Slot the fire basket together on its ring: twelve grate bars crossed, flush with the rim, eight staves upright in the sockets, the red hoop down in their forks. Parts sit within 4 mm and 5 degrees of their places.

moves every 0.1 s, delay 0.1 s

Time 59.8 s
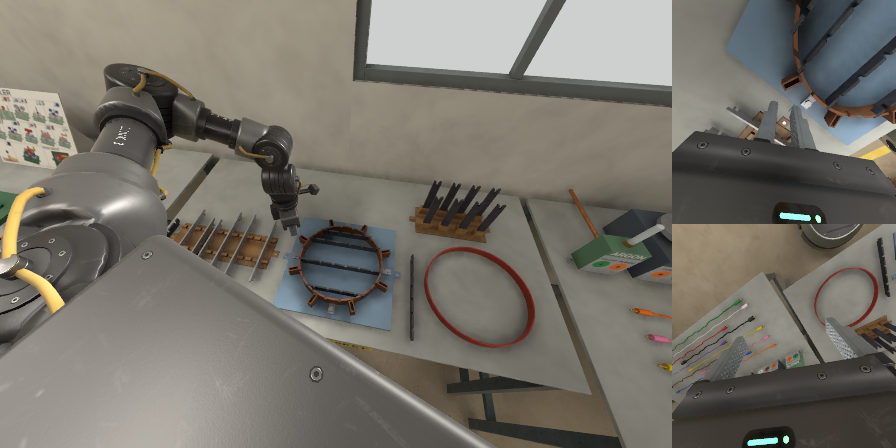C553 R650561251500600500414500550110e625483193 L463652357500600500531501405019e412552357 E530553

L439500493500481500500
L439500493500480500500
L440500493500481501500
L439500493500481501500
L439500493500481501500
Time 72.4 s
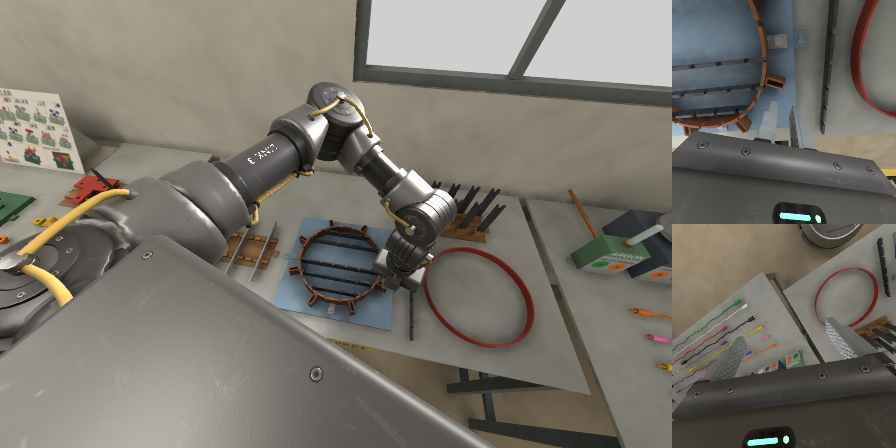C553 R650561251500600500414500550110e625483193 L538653311498600500591501458018e501557346 E530553

L517500494500483500500
L513500495500487500500
L509499496500491500500
L504500499501495500500
hold
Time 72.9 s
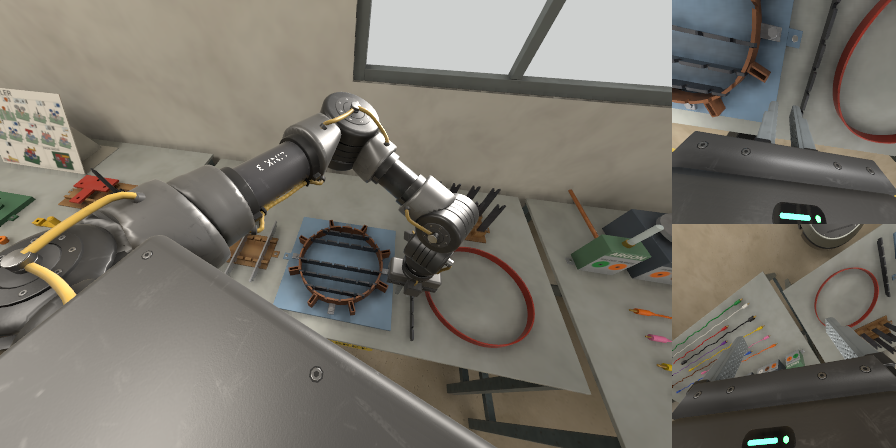C553 R650561251500600500414500550110e625483193 L545653309498600500598502479018e504559344 E530553

hold
hold
hold
L505502503
L512506506499500499500
L520512510
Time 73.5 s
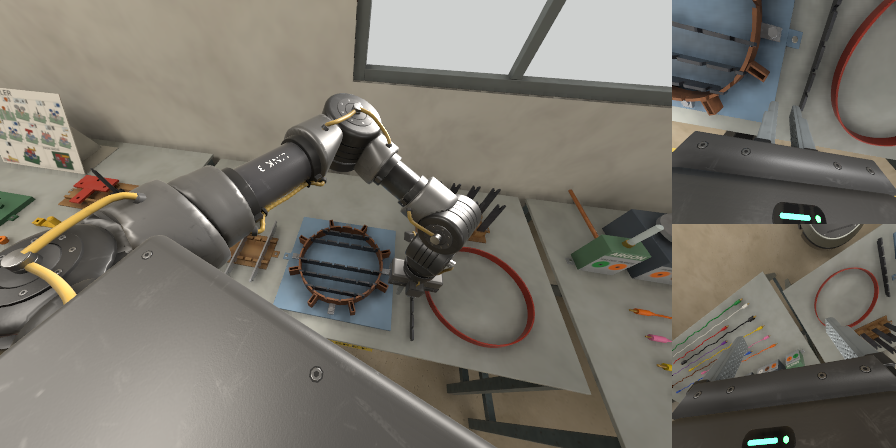C553 R650561251500600500414500550110e625483193 L546654309498600501598502481018e505559343 E530553

L524518512500499499500
L523522511
L517524509
L509525505
L503525502
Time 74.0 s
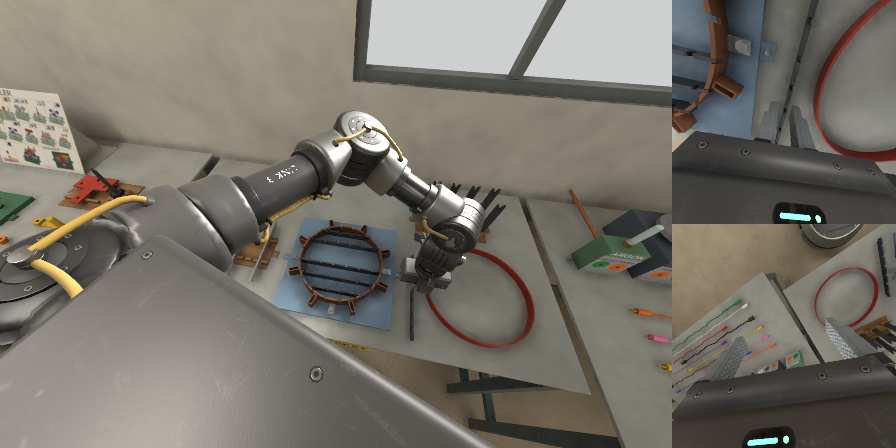C553 R650561251500600500414500550110e625483193 L556663314499600500598501481018e509566338 E530553

L500521500
L500516500
L500508500
hold
hold
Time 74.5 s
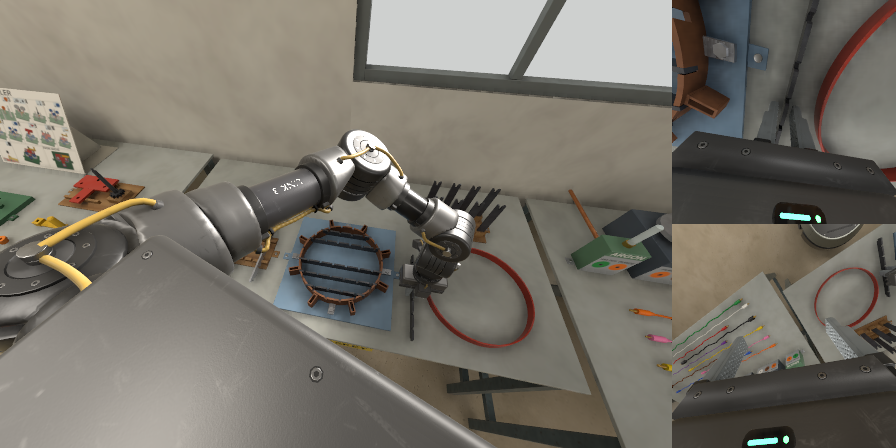C553 R650561251500600500414500550110e625483193 L556671314499600500598501481018e510571336 E530553

L499500500500500500482
hold
hold
hold
hold
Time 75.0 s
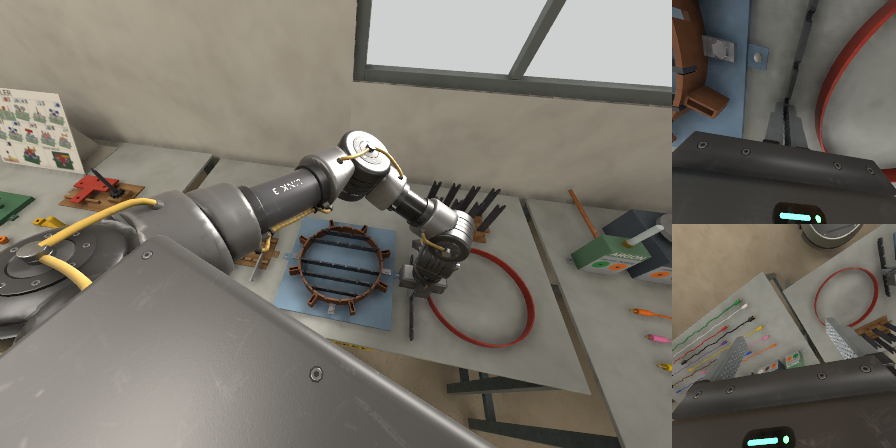C553 R650561251500600500414500550110e625483193 L556671314499600500598501481005e510571336 E530553

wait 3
L500491500
L500482500
L500470500
L499464500
L498466501499502500500e497473508
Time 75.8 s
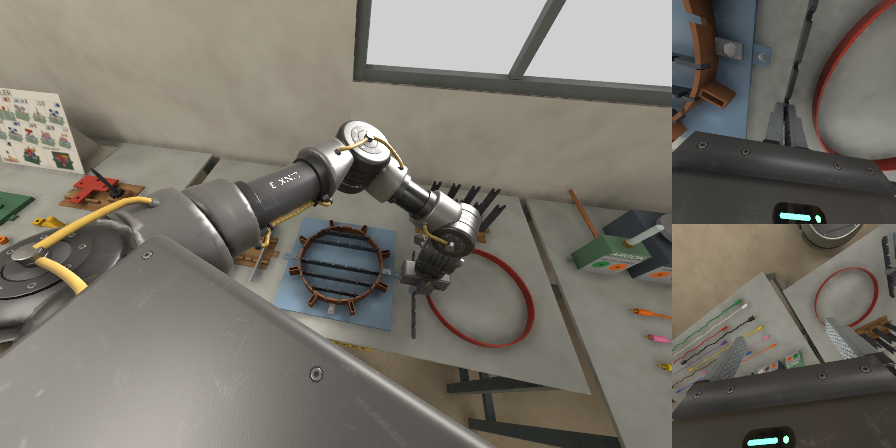C553 R650561251500600500414500550110e625483193 L556662314499600500598501481005e509565339 E530553

L495472503499505500500
L489482506500509500500
L485487509500513499500
L480493511500517500500
L477496513500519500500
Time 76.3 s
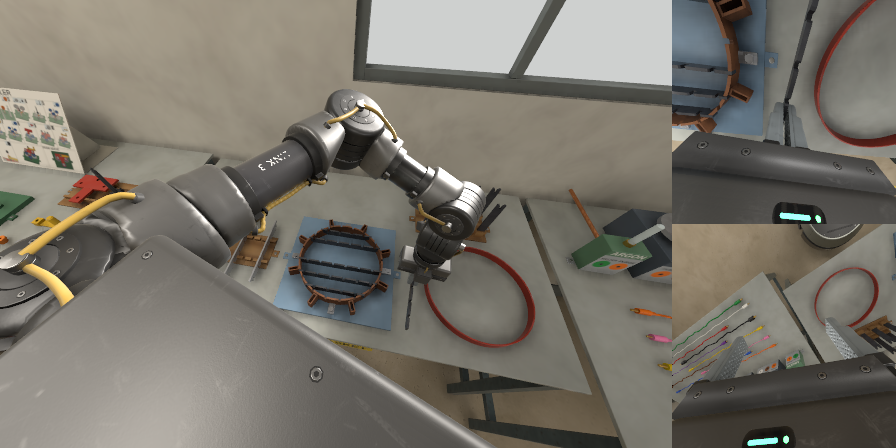C553 R650561251500600500414500550110e625483193 L552653317500600500595500468005e506557343 E530553

L476499513500521500500
L476500513500521500500
L476500514500521500500
L475499514500520500500
L476499513500520500500
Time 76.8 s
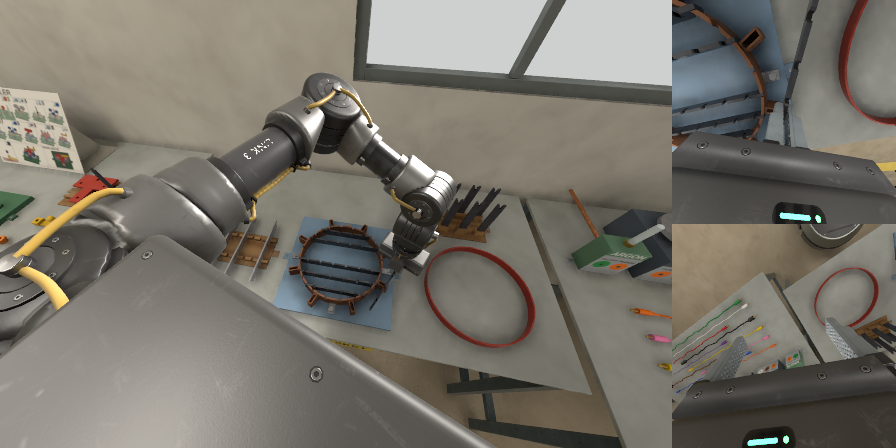C553 R650561251500600500414500550110e625483193 L540652323500600500578500437005e496554349 E530553

L476499513500521500500
L476500513500521500500
L476499513500520500500e479492510
L475499513500520500500e478491510
L476499513500521500500e477491510
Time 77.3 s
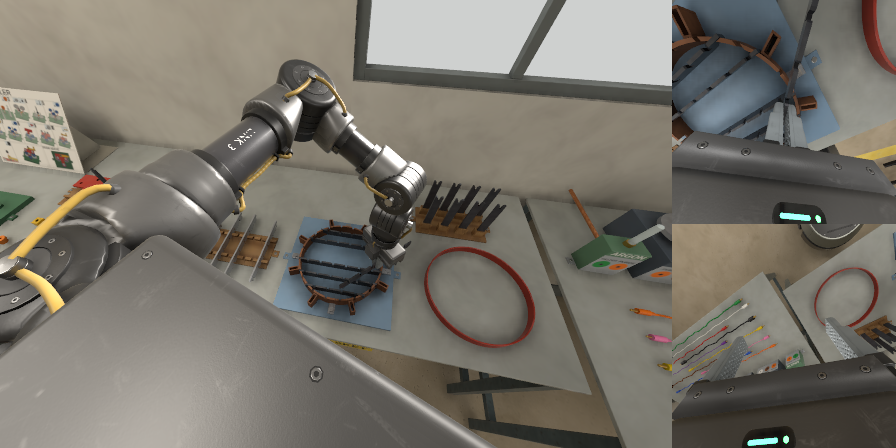C553 R650561251500600500414500550110e625483192 L529653329500600500552500414005e486551355 E530553

L476500513500521500500e477494509
L476499513500521500500e477494508
L476498514500520500500e477494507
L476500513500521500500e476495507
L476499513500521499500e476493506
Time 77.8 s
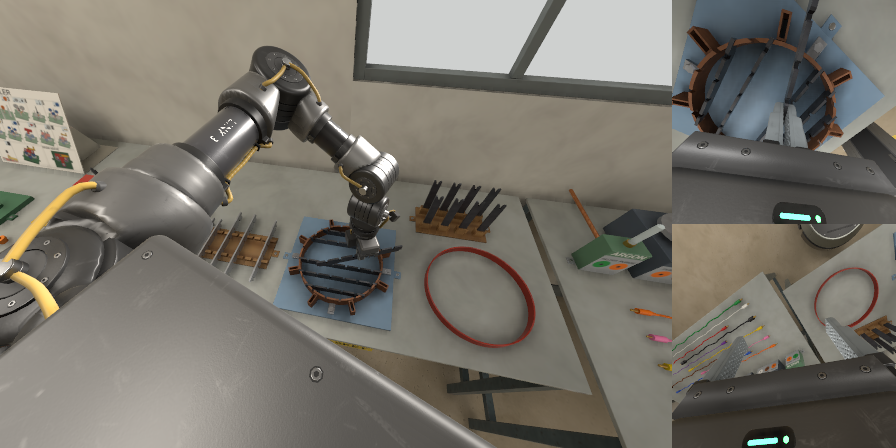C553 R650561251500600500414500550110e625483193 L517652336500600499519499402005e475547359 E530553

L476500513500520499500e477495505
L478501512500518500500e474500506
L481503510500516500500e475509505
L485505508501513500500e482511503
L491508506501508500500
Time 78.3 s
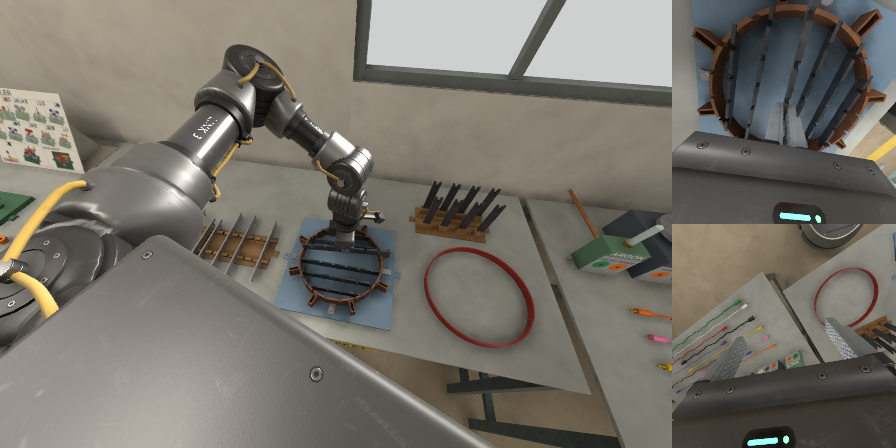C553 R650561251500600500414500550110e625483193 L507654341501600499487499401005e463548362 E530553

L495512502500504500500
L498512500
L500509500
hold
L500500500
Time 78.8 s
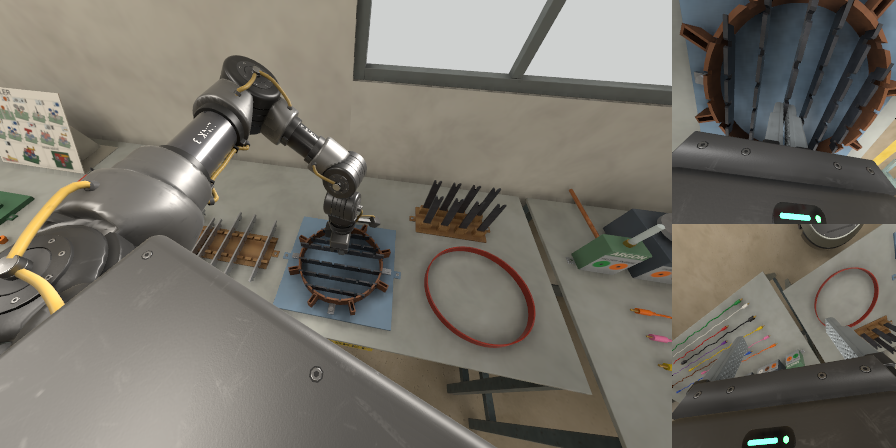C553 R650561251500600500414500550110e625483193 L505658343501600500482500402005e460552362 E530553

hold
hold
L500502499500501500500
L500506499
L500508499
L501507501
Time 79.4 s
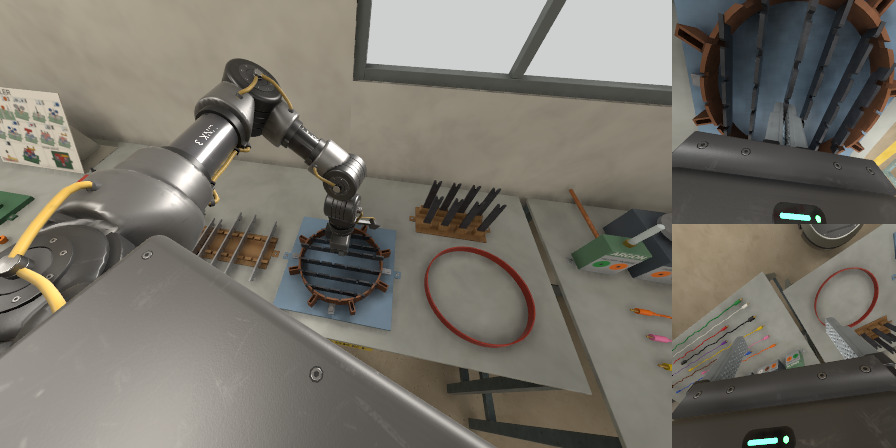C553 R650561251500600500414500550110e625483193 L505660342501600499481500402005e460554362 E530553

L501505503
L501503504
L501505504
L500506502
L500507501
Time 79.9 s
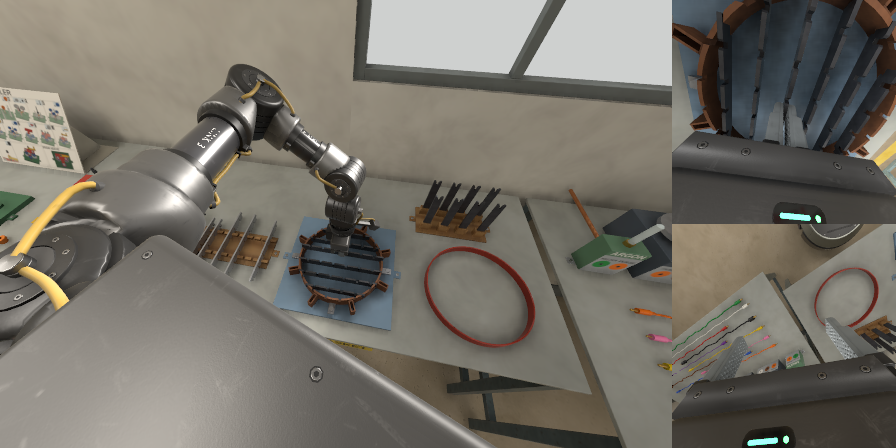C553 R650561251500600500414500550110e625483193 L505663343500600499481499402005e461555362 E530553

L500508500
L500508499
L500505499
L500502499
L500500500
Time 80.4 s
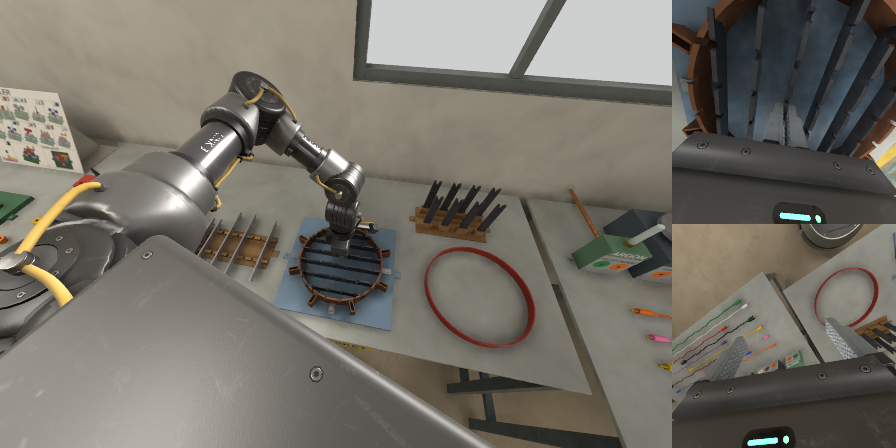C553 R650561251500600500414500550110e625483192 L505666343501600499481500402005e461558362 E530553

hold
hold
hold
L500501500500500500513
hold
hold
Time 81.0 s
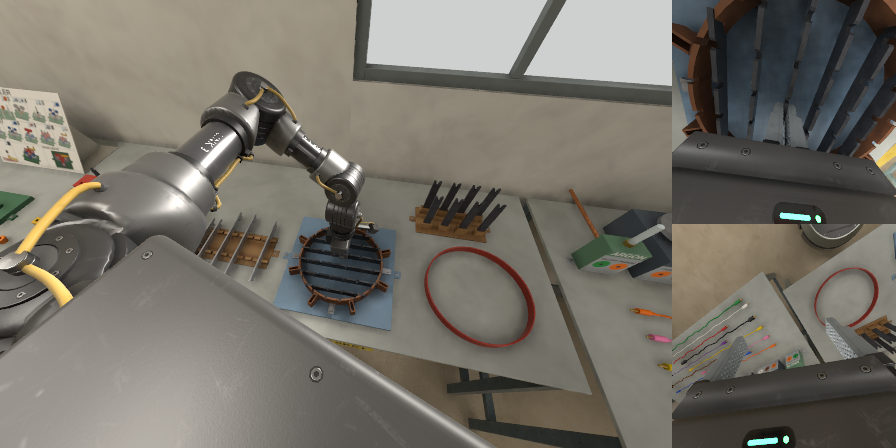C553 R650561251500600500414500550110e625483193 L505666343501600500481500402018e461558362 E530553

hold
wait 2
L500491500
L499482500
L499474500501499501500
L498473499501498501500
